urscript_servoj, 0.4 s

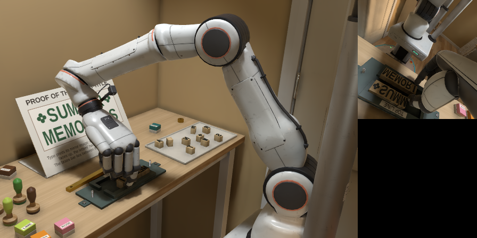R joints -19 26 90 -36 127 150, 470 155 39, -2 -2 -100, -100 -6 2, 15, tips 21 40 177, 21 93 178, 9 59 102, -14 57 91, -30 54 82. Torso joints 372. Base. Camera -209 731 571, 60 -71 -37, -75 -66 5
servoj([-0.3317, 0.4610, 1.5633, -0.6254, 2.2097, 2.6149])
rq_move(227)
set_thumb([0.021, 0.040, 0.177])
set_index([0.021, 0.093, 0.178])
set_middle([0.009, 0.059, 0.102])
set_ring([-0.014, 0.057, 0.091])
set_little([-0.030, 0.054, 0.082])
set_torso([0.372])
set_base([0.000, 0.000, 0.0000])

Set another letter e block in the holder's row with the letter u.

servoj([-0.3315, 0.4421, 1.5385, -0.6696, 2.2813, 2.5760])
rq_move(224)
set_middle([0.009, 0.062, 0.105])
set_ring([-0.014, 0.057, 0.093])
set_little([-0.030, 0.055, 0.084])
